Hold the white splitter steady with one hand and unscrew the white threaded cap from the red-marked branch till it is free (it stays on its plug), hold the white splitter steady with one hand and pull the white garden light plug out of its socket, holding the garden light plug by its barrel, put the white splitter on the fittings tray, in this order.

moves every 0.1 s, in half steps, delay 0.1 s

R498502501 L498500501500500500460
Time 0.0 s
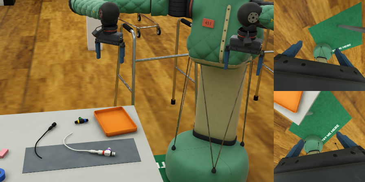C526 R471654643500600500411500546110e422617758 L599638576500600500411500545110e722602587

L489504497500502500460
L473508491498508501460
L447516478498516504500
L418524466497522507500
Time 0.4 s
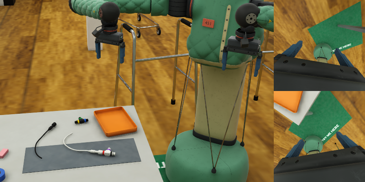C526 R471654643500600500411500546110e422617758 L594640574499600500414499551110e717602585

L400530458497528507500
L389532453495532508500e417512471
L386532452494532509468e416512474
L386532452494532509500e414512478
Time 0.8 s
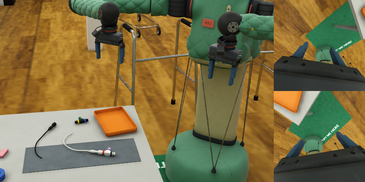C526 R470654643500600500411500545110e422617758 L572646564494600498427496568063e698605579

L385530453495534510500
L389530453495532510500
L386530452494532509500
L388530454494532509500e405518490
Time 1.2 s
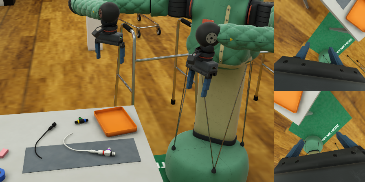C526 R470654643500600500411500546110e422617758 L548653554487599498445495584063e677610575

L389532456494532509500e405516495
L388530454495532510500e405522497
L388530454495532510500e399526503
L388530454494532509500e396524507
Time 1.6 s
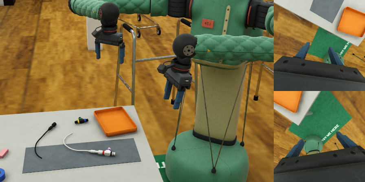C526 R470654643500600500411500546110e422616758 L524659543481598499467494594063e656613575

L389534456494532509500e390530511
L386524455495534510500e387516518
L389534456494532509500
L386528452494532509500
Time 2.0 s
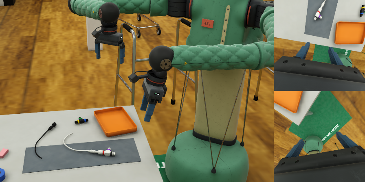C526 R470655643500600500411500546110e422617758 L501666533475597502491496599063e631619579

L394528457494530509500
L404528462494528509500
R502500503 L418532466495524508500
L438546475494518506500
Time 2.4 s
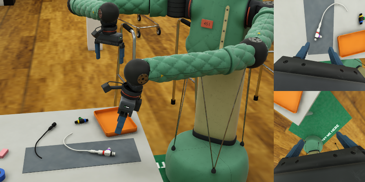C526 R470655643500600500411500546110e422617758 L480673524471596506512498599063e602623590

L458558486495512503500
L482550494
L496532500
L504512500
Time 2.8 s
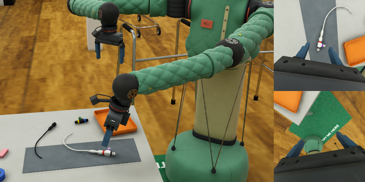C526 R470655643500600500411500546110e422617758 L474683522470595506517500599063e591627597

L504504502
hold
hold
hold
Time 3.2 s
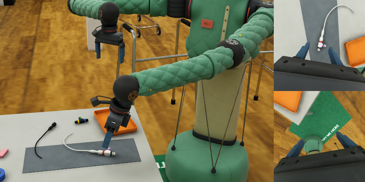C526 R470654643500600500411500546110e422617758 L475683522470595505517500599063e591628597

L500500504
L503500505
L506500506
hold
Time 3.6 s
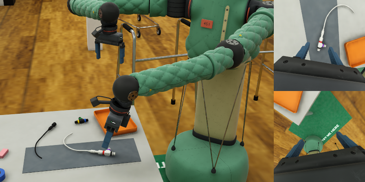C526 R470655643500600500411500546110e422617758 L475683522470595505517500599063e592628596

hold
L500500504
L500500504500500500492
L501506506e488496507
